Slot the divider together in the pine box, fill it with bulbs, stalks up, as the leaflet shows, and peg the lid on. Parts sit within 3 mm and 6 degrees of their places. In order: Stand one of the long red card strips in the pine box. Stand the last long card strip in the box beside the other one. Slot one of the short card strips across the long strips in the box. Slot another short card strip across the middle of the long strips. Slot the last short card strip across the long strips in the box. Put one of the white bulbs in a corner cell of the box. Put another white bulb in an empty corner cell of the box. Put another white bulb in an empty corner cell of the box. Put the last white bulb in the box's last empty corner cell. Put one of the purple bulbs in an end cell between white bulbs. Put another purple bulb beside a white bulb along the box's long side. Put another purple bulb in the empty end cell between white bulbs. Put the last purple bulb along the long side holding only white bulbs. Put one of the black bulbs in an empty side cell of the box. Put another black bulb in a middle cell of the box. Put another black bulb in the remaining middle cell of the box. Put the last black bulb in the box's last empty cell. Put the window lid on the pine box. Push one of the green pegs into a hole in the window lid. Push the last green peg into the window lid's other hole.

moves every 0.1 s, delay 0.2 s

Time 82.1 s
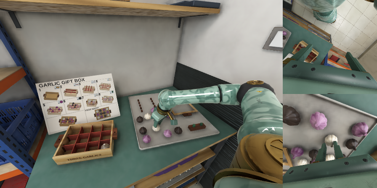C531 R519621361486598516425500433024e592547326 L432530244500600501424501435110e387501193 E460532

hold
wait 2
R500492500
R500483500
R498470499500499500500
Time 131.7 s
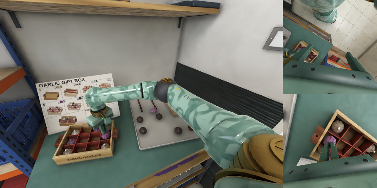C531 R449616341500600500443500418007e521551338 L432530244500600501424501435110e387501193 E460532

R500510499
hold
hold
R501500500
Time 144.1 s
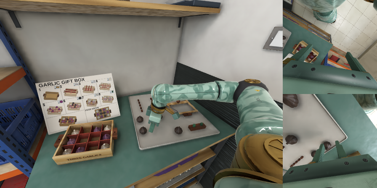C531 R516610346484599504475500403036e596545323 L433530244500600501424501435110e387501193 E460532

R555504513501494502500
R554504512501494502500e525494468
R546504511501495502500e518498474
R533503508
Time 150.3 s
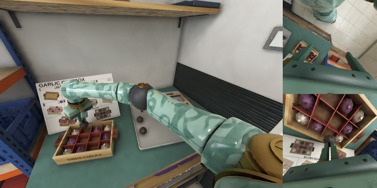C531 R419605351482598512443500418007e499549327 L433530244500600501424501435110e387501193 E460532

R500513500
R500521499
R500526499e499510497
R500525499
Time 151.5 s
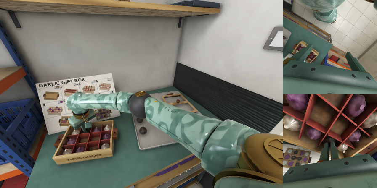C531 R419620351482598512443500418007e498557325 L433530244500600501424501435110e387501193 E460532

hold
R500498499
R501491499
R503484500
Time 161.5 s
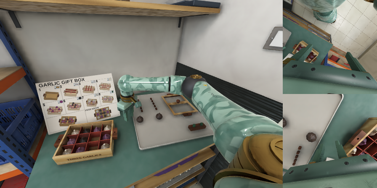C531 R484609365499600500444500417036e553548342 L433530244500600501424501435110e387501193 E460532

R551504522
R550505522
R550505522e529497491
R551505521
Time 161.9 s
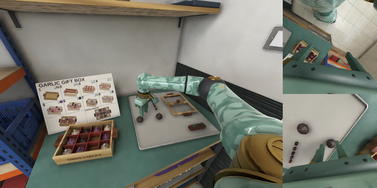C531 R505611375499600500445500416036e568549339 L433530244500600501424501435110e387501193 E460532

R547504520
R536504515
R523502510
R511501505
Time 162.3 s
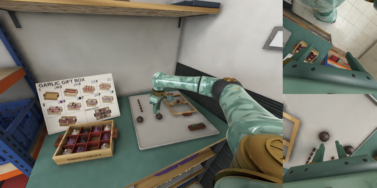C531 R523613383499600500445500417036e577548335 L433530244500600501424501435110e387501193 E460532

R504501502
hold
hold
R500500499
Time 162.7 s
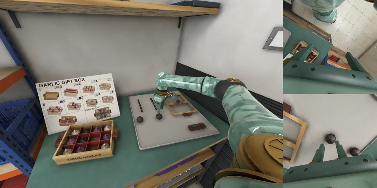C531 R526614384500600500445500417036e578548334 L433530244500600501424501435110e387501193 E460532

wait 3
R499505499500499500488
R498511498
R498514497500500500500
R499512498
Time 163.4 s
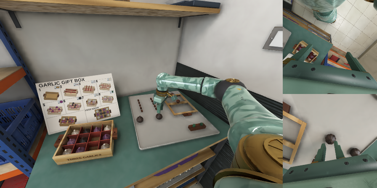C531 R526616384500600500446500416024e578549335 L433530244500600501424501435110e387501193 E460532

R499509499
R500505500
hold
hold
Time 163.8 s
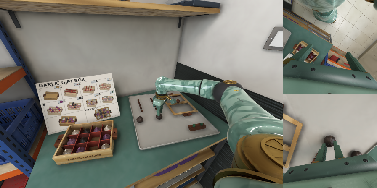C531 R526620384500600500445500416024e577550335 L433530244500600501424501435110e387501193 E460532

R500499499500500500476
hold
hold
hold
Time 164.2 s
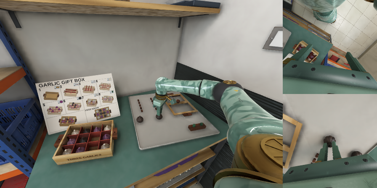C531 R526620384500600500445500416007e577550335 L433530244500600501424501435110e387501193 E460532

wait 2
R500491500
R500481500
R497468498
R491462495
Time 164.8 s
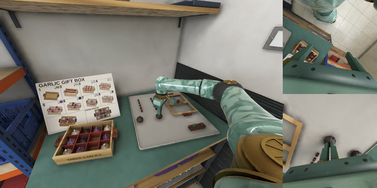C531 R526617384500600500445500416007e578549334 L433530244500600501424500435110e387501193 E460532

R476466488
R461477481
R451486477
R449491476500501500500e471494511
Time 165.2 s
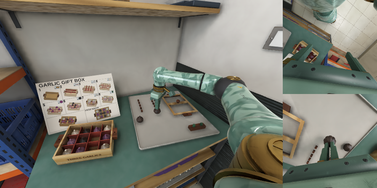C531 R516604379500600500445500416007e575546336 L433530244500600501424500435110e387501193 E460532

R449493475
R449494474
R448495474
R448496474
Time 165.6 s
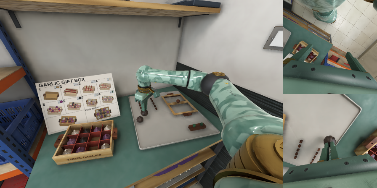C531 R495600368500600500444501417007e562544340 L433530244500600501424500435110e387501193 E460532

R448498474
R449500475500501501500
R449501475
R449503475
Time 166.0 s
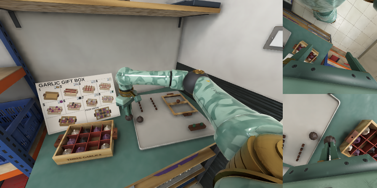C531 R474600358500600500444500417007e544543342 L433530244500600501424500435110e387501193 E460532

R449504474
R449505474
R450505475500501501500
R453506477
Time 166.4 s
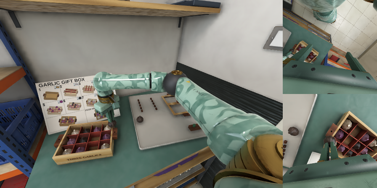C531 R452602347501600500444500417007e524543339 L433530244500600501424500435110e387501193 E460532

R463505482
R476503488
R489502495
R497503498
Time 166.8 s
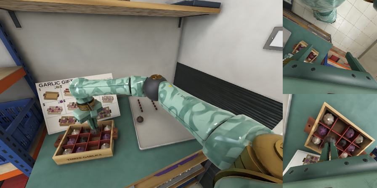C531 R437604339500600500443500418007e509545333 L433530244500600501424500435110e387501193 E460532

R500502500500500500500
R500501500
hold
hold
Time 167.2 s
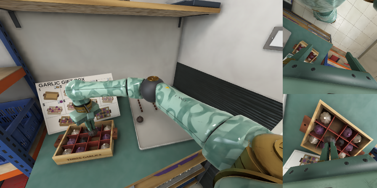C531 R435605339500600500443500418007e508546332 L433530244500600501424501435110e387501193 E460532

hold
R500505500
R500513500
R500521499
R501525500
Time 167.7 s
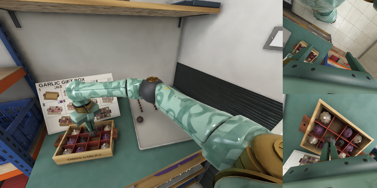C531 R435607339500600500443500418007e507547332 L433530244500600501424501435110e387501193 E460532

R500524500
R500520500
R500514499
R501509499
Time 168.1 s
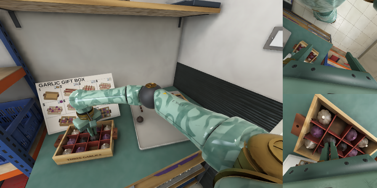C531 R435617339500600500443500418007e507553331 L433530244500600501424501435110e387501193 E460532

R501505499
hold
hold
R500499500500500500511
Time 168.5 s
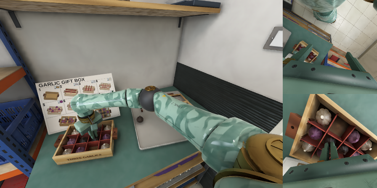C531 R435620339500600500443500418007e507554331 L433530244500600501424501435110e387501193 E460532

hold
R500498500
R500492500
R503485501
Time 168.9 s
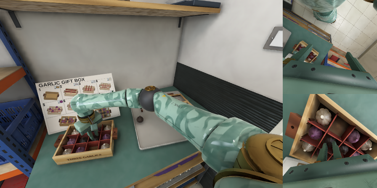C531 R435620339500600500443500418018e507554331 L433530244500600501424501435110e387501193 E460532

R514481508500501500500
R527482516500502500500
R538486524500502500500
R544490528500502500500
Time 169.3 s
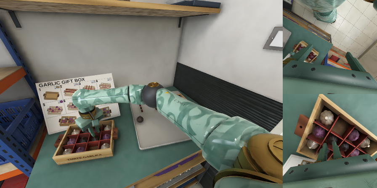C531 R441613342500600500442500419018e513551335 L433530244500600501424501435110e387501193 E460532

R547493529500503500500e542492514
R548496529500503500509
R548498529499503499500
R548500529499503499510
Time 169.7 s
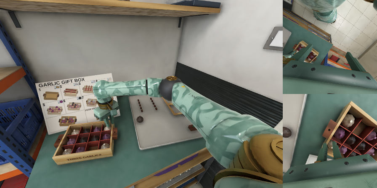C531 R459610354499600501439500421027e531548341 L433530244500600501424501435110e387501193 E460532

R547502529500503500500
R547504529500503500500
R546505528500503499500
R542505527
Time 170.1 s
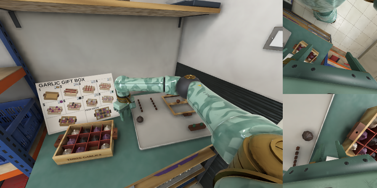C531 R479611367499600500436499423037e547548342 L433530244500600501424501435110e387501193 E460532

R533504520500502500500
R522502513
R511501506
R503501502
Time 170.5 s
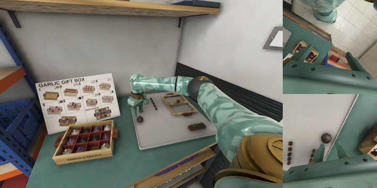C531 R493613376499600500434499425037e556549341 L433530244500600501424501435110e387501193 E460532

hold
hold
hold
R500506500500500500488
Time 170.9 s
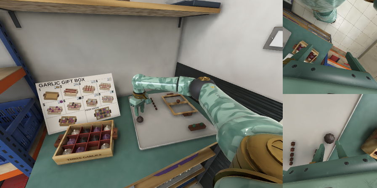C531 R493613376499600500433499425037e556550341 L433530244500600501424501435110e387501193 E460532

R500512500
R501515499
R501512500
R501509500
R500505499
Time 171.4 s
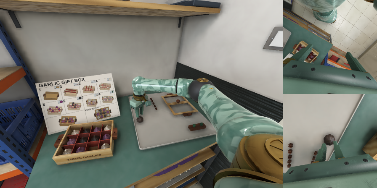C531 R494618376500600500434499425025e556552341 L433530244500600501424501435110e387501193 E460532

R500502499
hold
hold
R500499500501500500476
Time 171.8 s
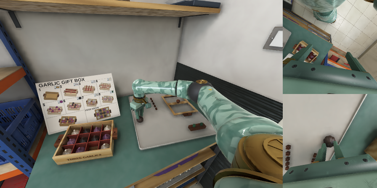C531 R493620376499600500434499425025e556553341 L433530244500600501424501435110e387501193 E460532

hold
hold
hold
hold
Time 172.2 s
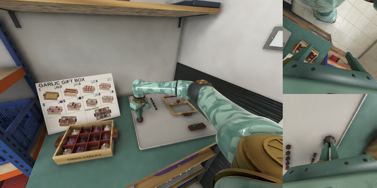C531 R493620376499600500434500425007e556553341 L433530244500600501424501435110e387501193 E460532

hold
R500491500
R500481499
R498468497
R493461493
R481466483499499500500
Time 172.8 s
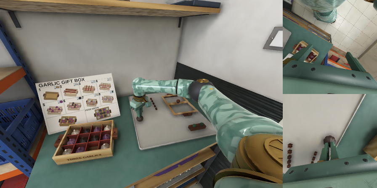C531 R493615376499600501433500425007e557550341 L433530244500600501424501435110e387501193 E460532

R469476472499498499500
R461486464500497499500e475489503
R458490462500497500500e472490502
R458493461
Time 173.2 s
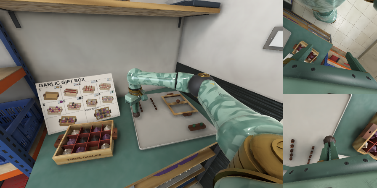C531 R484603368500600500435500424007e550544342 L433530244500600501424500435110e387501193 E460532

R458495461499498501500
R458498461500497500500
R458500460500497500500
R458502460500497501500
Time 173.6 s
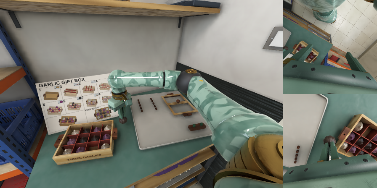C531 R467601352500600500437500422007e536542342 L433530244500600501424500435110e387501193 E460532

R458504461500497501500
R459505462500497501500
R462505464
R471504472500498501500
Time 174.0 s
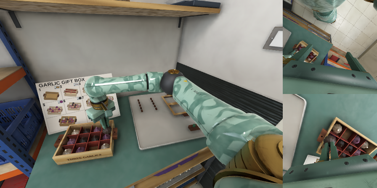C531 R449602335500600500441500419007e519542338 L433530244500600501424500435110e387501193 E460532

R481502481
R491502491
R497503497
R500503500500500500500
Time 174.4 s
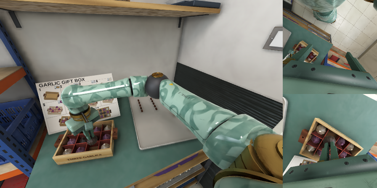C531 R438604325499600500443500418007e510543334 L433530244500600501424500435110e387501193 E460532

hold
hold
hold
R500506500
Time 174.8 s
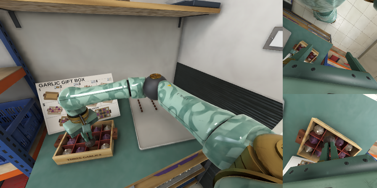C531 R438605325499600500443500418007e510544334 L433530244500600501424501435110e387501193 E460532

R500514500
R500522499
R500526499
R501526500
R501521500
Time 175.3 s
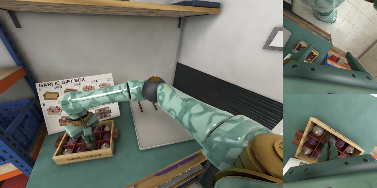C531 R438611325500600500443500418007e509549333 L433530244500600501424501435110e387501193 E460532

R500515499
R500509499
R500504500
hold
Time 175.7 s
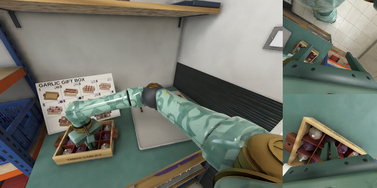C531 R438620324500600500443500418007e509553333 L433530244500600501424501435110e387501193 E460532

hold
R500500499500500500511
hold
hold
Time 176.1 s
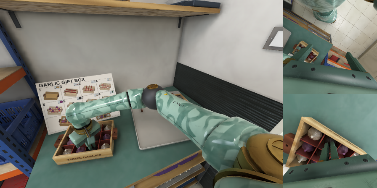C531 R438620325499600500443500418010e509553333 L433530244500600501424501435110e387501193 E460532

R501499500
R501498500
R500492500
R502485501
R513481509501503501500
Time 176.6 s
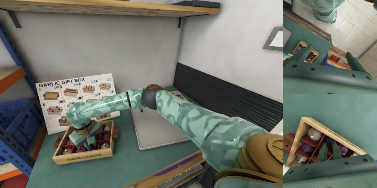C531 R438620325499600500443500418018e509553333 L433530244500600501424501435110e387501193 E460532

R525482518502507502500
R536487527503510502500
R542493531503512502500
R544495533503512502500
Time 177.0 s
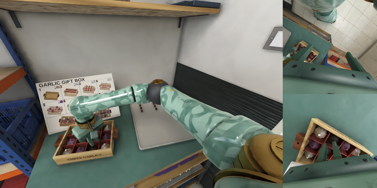C531 R444613330497600502438500422018e520548338 L433530244500600501424501435110e387501193 E460532

R545495534503512502500
R545495534504512502500
R545495533504513502513
R545495533503513502500
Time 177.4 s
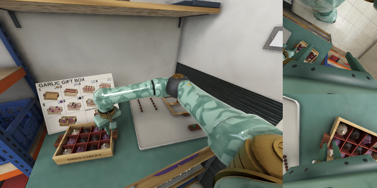C531 R463611344495600508425501434018e540546342 L433530244500600501424501435110e387501193 E460532

R545495533503512502521
R544495533504512502500
R544496533504512502500
R545497533504512501500
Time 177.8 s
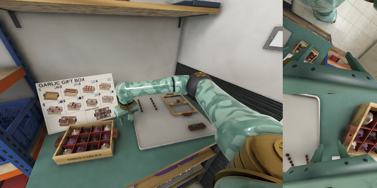C531 R481609358493599514414501448044e559545341 L433530244500600501424501435110e387501193 E460532

R546498533504512501500
R546499533504513501500
R545499533504513501500
R545499534504512501500
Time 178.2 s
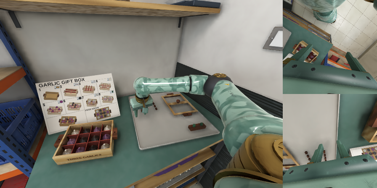C531 R500608372493598520407501464044e573545337 L433530244500600501424501435110e387501193 E460532

R545500533505512501500
R546501533505512500500
R546501533505512500500
R545501533504512500500
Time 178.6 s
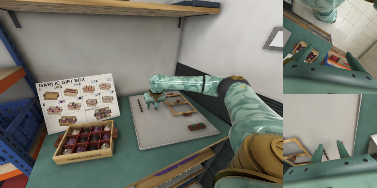C531 R518608386496596527402501482044e582546333 L433530244500600501424501435110e387501193 E460532

R545502532504512500500
R546503532505512500500e506498497
R546503533505513500500
R545502533505513500500
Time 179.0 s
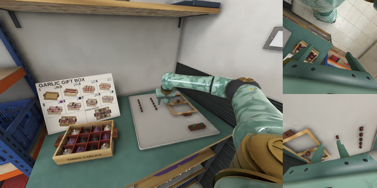C531 R537609400501595532400501499044e586546330 L433530244500600501424501435110e387501193 E460532

R545503532505512499500
R544502532505511499500
R541502530505511500500
R531501523504509500500
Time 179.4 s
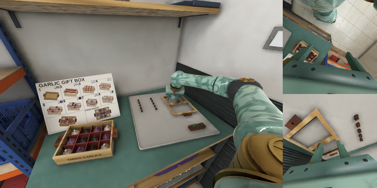C531 R557611414508592538402501518044e585547331 L433530244500600501424501435110e387501193 E460532

R520501515503506500500
R509500507
R503501502
hold
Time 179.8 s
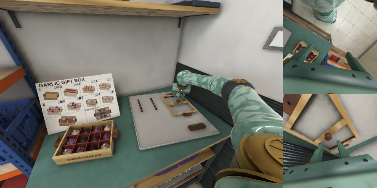C531 R569612423512591540404499529044e582548332 L433530244500600501424501435110e387501193 E460532

hold
hold
hold
hold
